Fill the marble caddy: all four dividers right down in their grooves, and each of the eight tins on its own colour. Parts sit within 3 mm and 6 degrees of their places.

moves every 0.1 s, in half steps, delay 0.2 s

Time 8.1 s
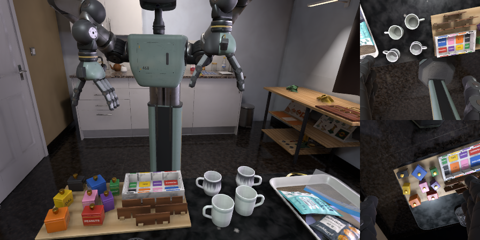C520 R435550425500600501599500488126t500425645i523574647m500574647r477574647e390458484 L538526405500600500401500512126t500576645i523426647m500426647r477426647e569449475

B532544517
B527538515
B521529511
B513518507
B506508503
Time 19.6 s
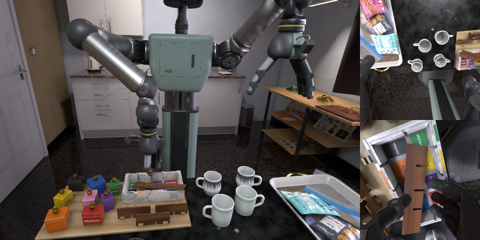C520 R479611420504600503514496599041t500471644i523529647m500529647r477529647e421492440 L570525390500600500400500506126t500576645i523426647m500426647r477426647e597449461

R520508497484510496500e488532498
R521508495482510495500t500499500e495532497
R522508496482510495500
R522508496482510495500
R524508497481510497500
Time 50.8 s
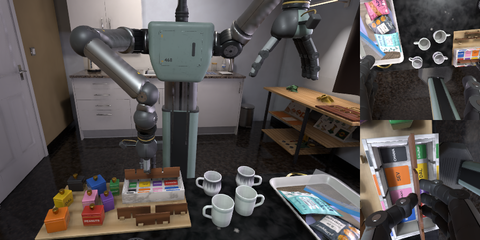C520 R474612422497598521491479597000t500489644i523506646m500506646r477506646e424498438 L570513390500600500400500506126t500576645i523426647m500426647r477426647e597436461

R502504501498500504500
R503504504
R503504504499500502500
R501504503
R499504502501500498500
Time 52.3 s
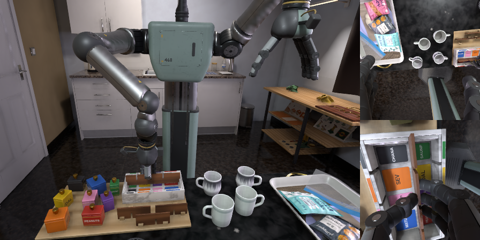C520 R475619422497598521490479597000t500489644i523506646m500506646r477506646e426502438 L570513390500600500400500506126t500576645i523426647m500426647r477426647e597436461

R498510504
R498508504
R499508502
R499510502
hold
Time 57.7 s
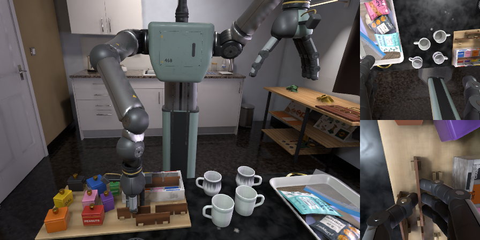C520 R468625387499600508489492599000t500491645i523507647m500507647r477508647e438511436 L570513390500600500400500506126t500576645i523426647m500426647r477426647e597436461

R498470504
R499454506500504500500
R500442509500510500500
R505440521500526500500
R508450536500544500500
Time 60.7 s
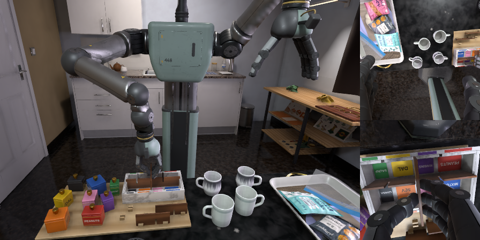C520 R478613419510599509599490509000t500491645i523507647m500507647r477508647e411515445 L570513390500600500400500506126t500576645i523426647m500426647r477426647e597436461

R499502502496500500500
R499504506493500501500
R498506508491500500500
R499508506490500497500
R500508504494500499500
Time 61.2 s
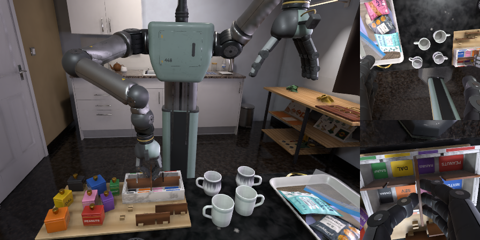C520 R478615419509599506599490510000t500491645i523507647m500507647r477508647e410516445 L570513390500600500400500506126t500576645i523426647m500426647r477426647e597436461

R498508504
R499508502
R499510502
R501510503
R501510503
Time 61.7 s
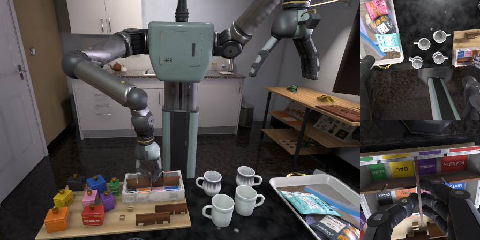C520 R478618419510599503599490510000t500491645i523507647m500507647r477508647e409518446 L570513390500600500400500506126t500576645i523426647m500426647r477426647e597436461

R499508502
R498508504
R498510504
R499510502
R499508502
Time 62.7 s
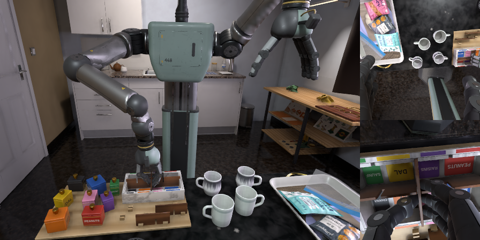C520 R478623419510599503599490510000t500491645i523507647m500507647r477507646e410520447 L570513390500600500400500506126t500576645i523426647m500426647r477426647e597436461

Rt500511495i500494497m500493497r500494497
Rt500504498i500498499m500498499r500498499
R499498502t500499500i500501500m500501500r500500501
Rr500501500
Rt500499500i500501500m500501500r500501500
R499496502i500501500m500501500
R501494503t500497500i500503500m500503500r500503500
R501486503t500493500i500507500m500507500r500506500
R503476499500504500500
R507470490500518500500t500496500
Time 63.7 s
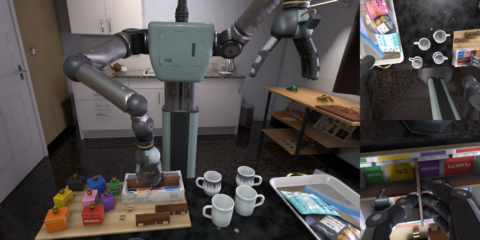C520 R478622419510599503599490510005t500488645i523510647m500510647r477510647e410520447 L570513390500600500400500506126t500576645i523426647m500426647r477426647e597436461

R515470481500534500500e512488491
R524480468497552501500e525494486
R531492455497570501500
R537498447499584502500
R539500444499590502500
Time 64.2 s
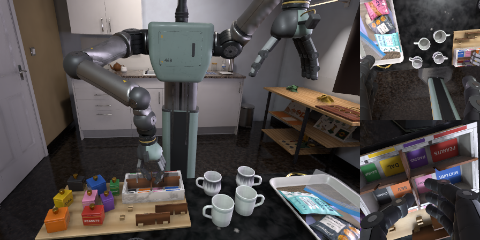C520 R482616413510600499597490478016t500483645i523516647m500516647r477515647e414519444 L570513390500600500400500506126t500576645i523426647m500426647r477426647e597436461

R542498443499592502500
R541498445499592502500
R538498450497584501500
R533498456497574501500
R523500467499556502500
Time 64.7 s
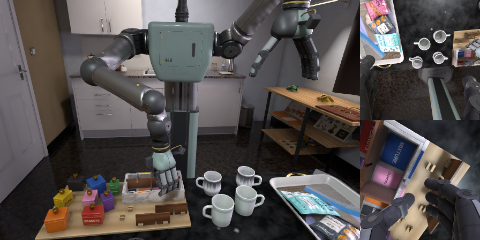C520 R493616397505600494548492413016t500483645i523516647m500516647r477515647e433524440 L570513390500600500400500506126t500576645i523426647m500426647r477426647e597436461

R517500477500538500500
R507498490500520500500
R501496498
hold
R496498503498500499500
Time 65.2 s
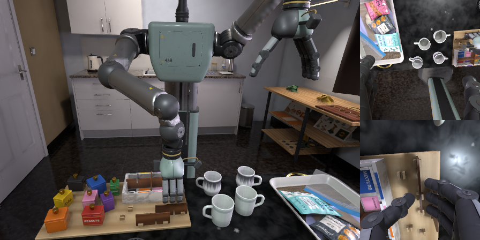C520 R499616390501600493511493401016t500483645i523516647m500516647r477515647e443525440 L570513390500600500400500506126t500576645i523426647m500426647r477426647e597436461

hold
hold
R499504502
R497510501
R497518501499500502500
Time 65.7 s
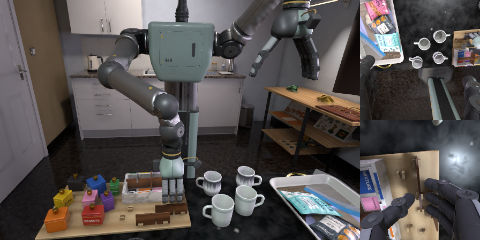C520 R498616390501600492511492401016t500483645i523516647m500516647r477515647e442525440 L570513390500600500400500506126t500576645i523426647m500426647r477426647e597436461

R497522501t500501499i500499499m500498499r500499499
R498526504t500502500i500498500r500499500e512506502
R498526504r500499500
R497518501t500501500i500499500m500499500
R498512504t500501500i500498500m500499500r500498500
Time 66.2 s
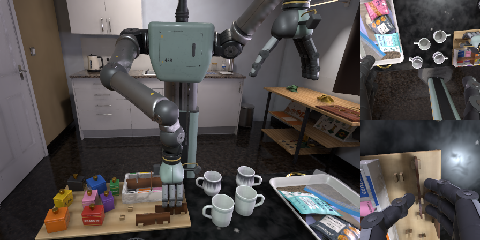C520 R498623390500600492511492401013t500484645i523515647m500515646r477515647e445527440 L570513390500600500400500506126t500576645i523426647m500426647r477426647e597436461

R499504502t500505500i500495500m500496500r500495500
Ri500494500m500495500r500495500
Rt500505500i500494500r500495500
Rt500505500i500494500m500495500r500495500
Rt500505500i500495500m500495500r500495500
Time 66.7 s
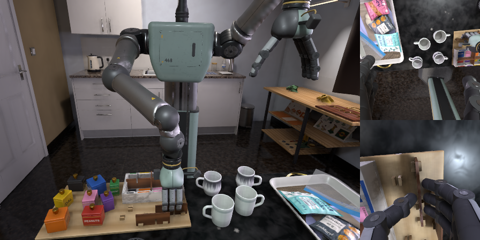C520 R498625390500600492511492401006t500488645i523510647m500511647r477510647e445528441 L570513390500600500400500506126t500576645i523426647m500426647r477426647e597436461

Rt500500499i500499499m500495500r500499499
Rt500504498i500497498m500499499r500498499
Rt500510495i500494497m500497498r500495498
Rt500516493i500492497m500495497r500493497
R498496504t500516492i500491496m500494497r500492496
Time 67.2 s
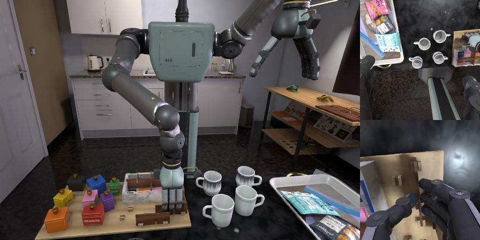C520 R498625390500600492511492401001t500489645i523507647m500507647r477508647e445528441 L570513390500600500400500506126t500576645i523426647m500426647r477426647e597436461

R498486504t500515493
R498472504r500492497
R498454504500496500500m500494497
R498442508500490500500e482466491
R494440520500476500500e471448487
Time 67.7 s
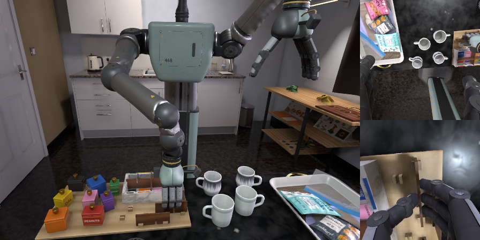C520 R498621390500600492512492401000t500491645i523507647m500507646r477507647e443525440 L570513390500600500400500506126t500576645i523426647m500426647r477426647e597436461

R489448533500458500500e462440486
R487466545503438499500e458454493
R484484555503424499500
R483494561502414501500
R481498565502408501500
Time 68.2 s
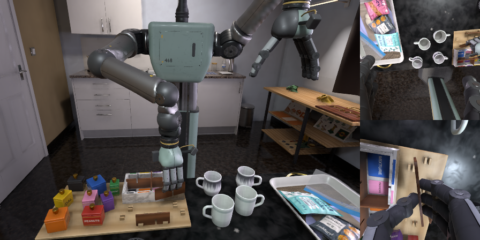C520 R496609398504600493549492413000t500491645i523507647m500507646r477507647e431513438 L570513390500600500400500506126t500576645i523426647m500426647r477426647e597436461

R484498564502406501500
R482498563502410501500e473480504
R486498556502422501500e481476501
R488498548502432501500e486482501
R491502534502450501500
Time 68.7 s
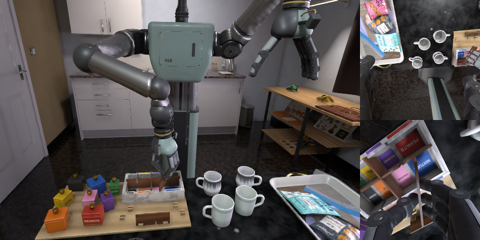C520 R491608415507600498597493479000t500491645i523507647m500507646r477507647e422508439 L570513390500600500400500506126t500576645i523426647m500426647r477426647e597436461

R493504521502470501500
R496504512502486501500
hold
hold
R499500502501502498500
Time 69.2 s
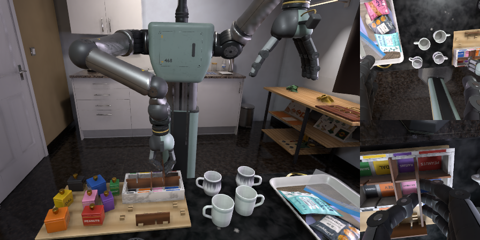C520 R490609421506600501599494512000t500491645i523507647m500507646r477507647e421507440 L570513390500600500400500506126t500576645i523426647m500426647r477426647e597437461

R500504500505502498500
R498506499510502499500
R498508499513504498500
R499508497514504499500
R501508498512502499500
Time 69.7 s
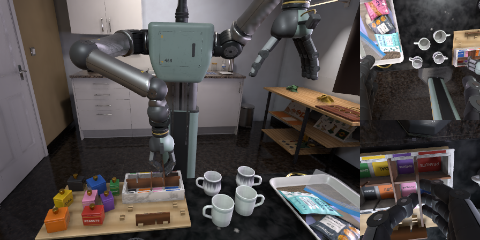C520 R490610421507600507599492510000t500491645i523507647m500507646r477507647e421509439 L570513390500600500400500506126t500576645i523426647m500426647r477426647e597437461

R501506498509500500500
R499506497508500502500
R499506497508500502500
R499506497
R497504496
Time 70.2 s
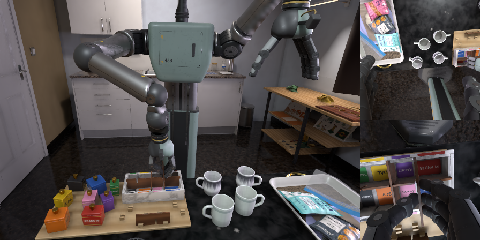C520 R490613420507598517599491508000t500491645i523507647m500507646r477507647e426511438 L570513390500600500400500506126t500576645i523426647m500426647r477426647e597437462

R499502502496500498500
R499504506492500498500
R496506507491500500500
R498508508491500500500i500492497r500491496
R499508506494500499500
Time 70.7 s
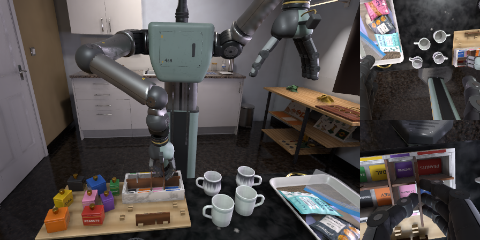C520 R490615420508599515599491508000t500491645i523507647m500507646r477507647e425511439 L570513390500600500400500506126t500576645i523426647m500426647r477426647e597437462

R498508504
R499508502
R499510502
R499510502
R499510502
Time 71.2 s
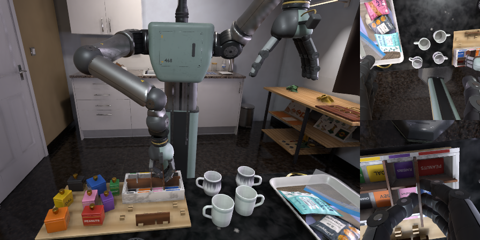C520 R490617420508599511599491508000t500491645i523507647m500507646r477507647e424513439 L570513390500600500400500506126t500576645i523426647m500426647r477426647e597437461

R500510500
R499496502
hold
R500496500
hold
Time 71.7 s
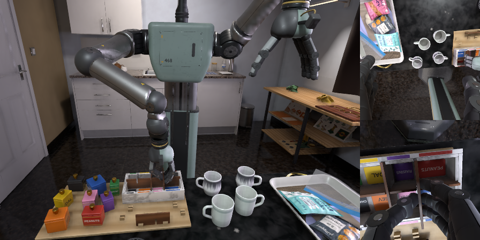C520 R490618420508599511599491508000t500491645i523507647m500507646r477507647e424514440 L570513390500600500400500506126t500576645i523426647m500426647r477426647e597437461

hold
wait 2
R500500500
hold
R498504499
R498510499
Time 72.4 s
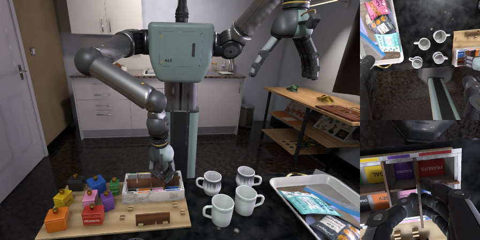C520 R490619420508599511599491508000t500491645i523507647m500507646r477507647e424514440 L570513390500600500400500506126t500576645i523426647m500426647r477426647e597437461

R500512500499500502500
R499512497
R499512497500500500500
R498510499
R498506499
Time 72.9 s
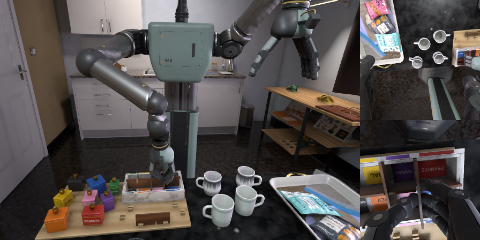C520 R490621420507599511599492509000t500491645i523507647m500507646r477507647e425515440 L570513390500600500400500506126t500576645i523426647m500426647r477426647e597437461

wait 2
Rt500510495i500494497m500496498r500494497
R498498499t500503499i500498500m500499500r500498500
Rt500499500i500501500m500501500r500501500
hold
R500496500t500499500i500501500m500501500r500501500
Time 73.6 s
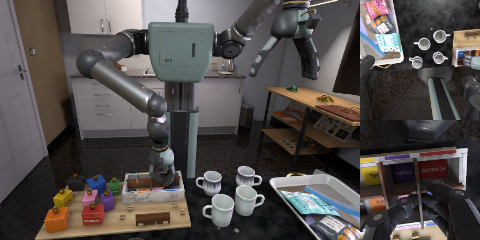C520 R490622420507599511599492509001t500490645i523508648m500508646r477508647e425516440 L570513390500600500400500506126t500576645i523426647m500426647r477426647e597437461

R500494500500498500500i500501500m500501500
R497486496500494500500t500497500i500504500m500503500r500503500
R495476488498486499500t500493499i500509499m500506500r500506499
R493472471497466501500i500509498
R492474452496446500500t500496500i500508499r500504500
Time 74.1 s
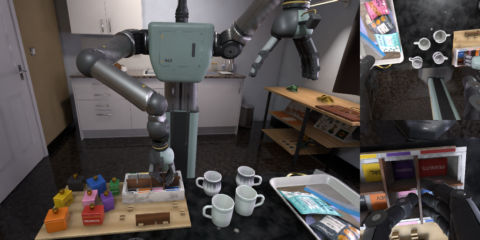C520 R490619419507599511599491514007t500486645i523512647m500511646r477511647e425514439 L570513390500600500400500506126t500576645i523426647m500426647r477426647e597437461

R489484440496430498500i500502499
R488494430496418498500i500499500e557468487
R484498423495410497500r500501500e567468486
R484496421496406495500i500498501e568478491
R484496423496408495500
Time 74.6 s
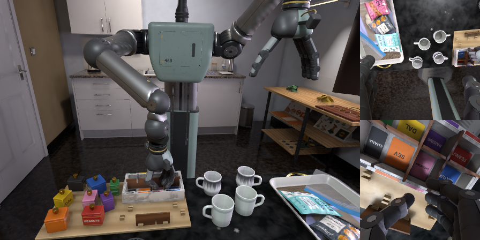C520 R487616401502599510567491573015t500482645i523517646m500515646r477515647e437505436 L570513389500600500400500506126t500576645i523426647m500426647r477426647e597436461

R487496427496414495500e564512500
R486498438497426496500e559532505
R488500450499440497500e556540510
R491500470499460497500e544530508
R495500488498480499500
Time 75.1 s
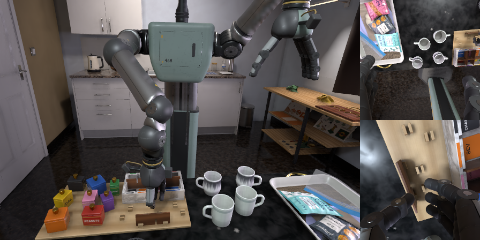C520 R484616382499600509500492600015t500482645i523516647m500515646r477516646e453508436 L570513390500600500400500506126t500576645i523426647m500426647r477426647e597437462

R496498498498492499500
R498500504
hold
hold
hold
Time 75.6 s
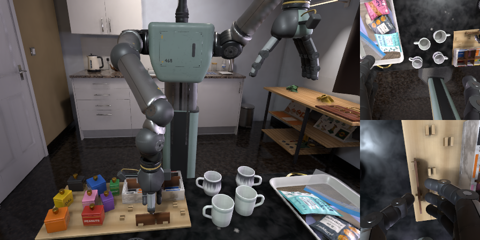C520 R483616380499600508490492599015t500482645i523516647m500515646r477516646e456509436 L570513390500600500400500506126t500576645i523426647m500426647r477426647e597437462

hold
hold
R496496507
hold
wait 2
R500504504
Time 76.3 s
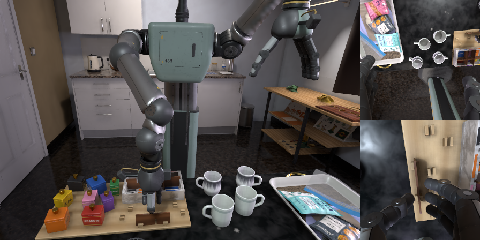C520 R483616380499600508491492599015t500482645i523516647m500515646r477516646e455509436 L570513390500600500400500506126t500576645i523426647m500426647r477426647e597437462

R500510504500498500500
R498518504
R496524503500498500500t500502500i500498500m500499500r500499500
R498526504500498500500t500503499i500498499
R498524504t500501500i500498500
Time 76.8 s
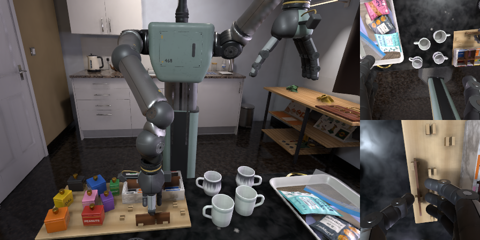C520 R483619380499600508489492599015t500482645i523516647m500515646r477516646e458513437 L570513390500600500400500506126t500576645i523426647m500426647r477426647e597437462

R498518504t500503499i500498499m500499500r500499500
R499512506t500506498i500497499m500497499r500497499
R497504505t500502500i500498500m500498500r500497500
Rt500503501i500496501m500496501r500496501
Rm500497501r500496501
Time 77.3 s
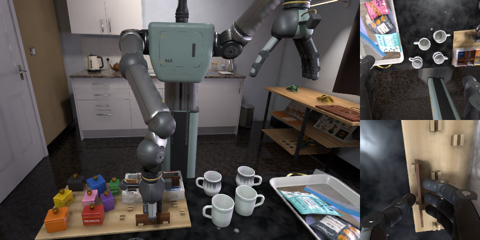C520 R484625380499600508489492599009t500487644i523513646m500513646r477513646e462518439 L570513390500600500400500506126t500576645i523426647m500426647r477426647e597437462

Rt500503501i500495500m500496500r500495500
Rt500505501i500494500m500494500r500494500
R497494505t500505500r500494500
R497484505t500502499i500499499m500499500r500499499
R496472507t500508496i500496498m500498498r500496498
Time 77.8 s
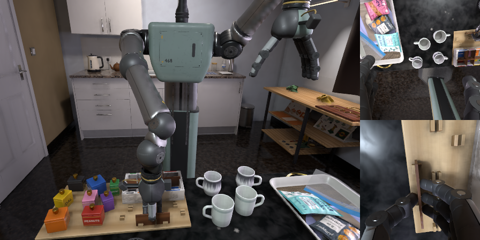C520 R484625380499600508489492599002t500489646i523508647m500508647r477508647e462518439 L570513390500600500400500506126t500576645i523426647m500426647r477426647e597437462

R496454507500496500500t500513493i500494496m500495497r500494496
R493444512500490500500t500515492i500492496m500493496r500492496
R486442526500476500500e445448488
R479448543500458500500t500515493i500491497m500493497r500492497e430450492
R471464557501438498500t500514493
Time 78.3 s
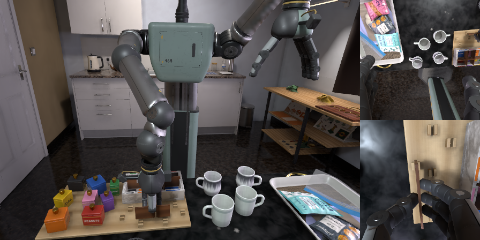C520 R483615381498600508483492598000t500491645i523507646m500507646r477507647e451506436 L570513390500600500400500506126t500576645i523426647m500426647r477426647e597437462

R466482568501424498500
R463496578500414500500
R460498583502408501500e433472510
R462498584503408499500
R462498579503410499500e440480515
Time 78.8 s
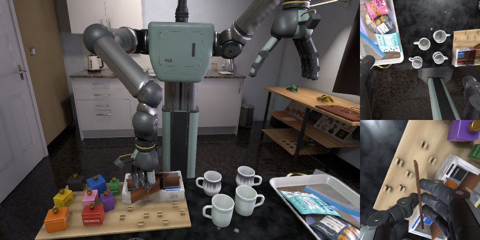C520 R474609398494600504425493566000t500491645i523507647m500508646r477507647e430493437 L570513390500600500400500506126t500576645i523426647m500426647r477426647e597436461

R464500571501420498500e446490516
R469500561501434498500e456492515
R479502543502452501500e472502510
R488504527502470501500e476516507
R494504515502486501500
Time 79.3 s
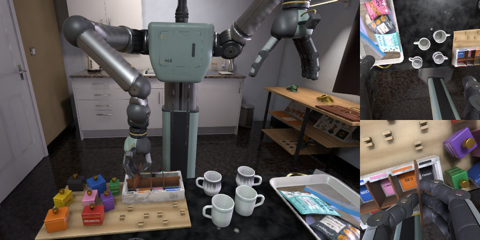C520 R464609416493600500400493498000t500491645i523507647m500508646r477508647e416490441 L570513390500600500400500506126t500576645i523426647m500426647r477426647e597437461

R498500504500496500500
R501500503
R501498503500500500500
hold
hold
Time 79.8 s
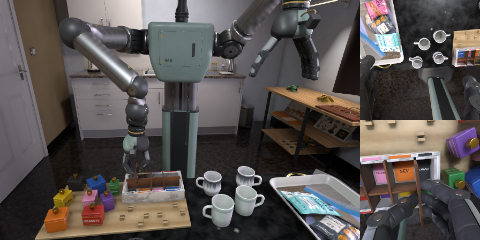C520 R463609418493600500401493489000t500491645i523507647m500508646r477507647e414491441 L570513390500600500400500506126t500576645i523426647m500426647r477426647e597437461

R500498500
hold
hold
hold
R500502500
R500506500498500504500e506518497
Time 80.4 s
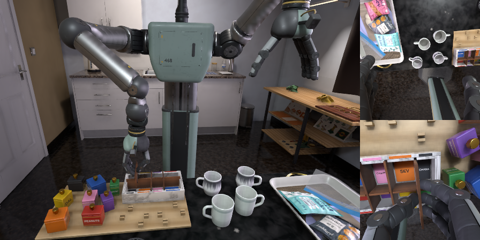C520 R464609418493600500401493488000t500491645i523507647m500508646r477507647e415491441 L570513390500600500400500506126t500576645i523426647m500426647r477426647e597437461

R502508501499502506500e507522495
R503508499499502506500e510522494
R502508501498500504500i500491496r500491496e511518497
R500508504495500502500
R499508506491500500500
